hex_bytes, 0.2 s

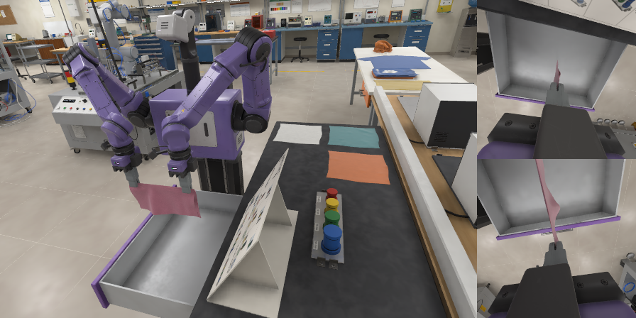R -403 529 803, 0 100 0, -27 0 -96, 2. L -208 529 748, 0 100 0, -27 0 -96, 2. Base. Camera 1502, -4 50 87, 100 7 0

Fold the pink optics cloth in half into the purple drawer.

800800800800800800FFF800800800800800800F37800800800
